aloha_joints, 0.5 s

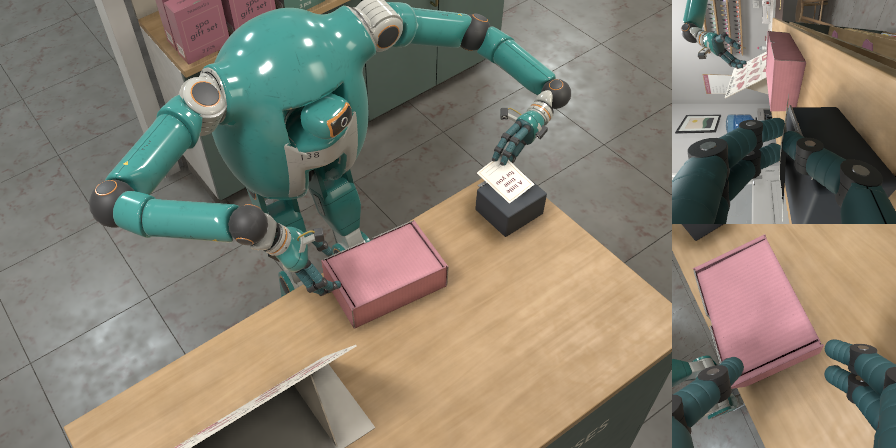R joints 74 78 -53 105 113 -66 70, 480 -191 176, 17 55 -82, 89 -44 -12, 65, tips 0 -42 145, 12 40 147, -12 41 147. L joints 3 63 5 92 143 -73 -87, 392 335 96, 29 -94 -17, -5 17 -98, 0, tips 0 6 145, 12 -7 147, -12 -8 146. Torso joints 482. Base. Camera 1335 -584 1459, -57 28 -77, 52 85 -8
[0.046, 1.107, 0.085, 1.610, 2.496, -1.268, -1.524, 0.00, 0.000, 0.006, 0.145, 0.012, -0.007, 0.147, -0.012, -0.008, 0.146, 1.288, 1.362, -0.920, 1.835, 1.969, -1.146, 1.227, 0.52, 0.000, -0.042, 0.145, 0.012, 0.040, 0.147, -0.012, 0.041, 0.147, 0.482, 0.000, 0.000, 0.000]

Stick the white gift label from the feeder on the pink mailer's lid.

[-0.014, 1.376, 0.220, 1.727, 2.502, -1.234, -1.332, 0.00, 0.000, -0.003, 0.141, 0.012, 0.001, 0.143, -0.012, -0.001, 0.144, 1.293, 1.367, -0.916, 1.840, 1.970, -1.148, 1.230, 0.52, 0.000, -0.042, 0.145, 0.012, 0.041, 0.147, -0.012, 0.041, 0.147, 0.481, 0.000, 0.000, 0.000]
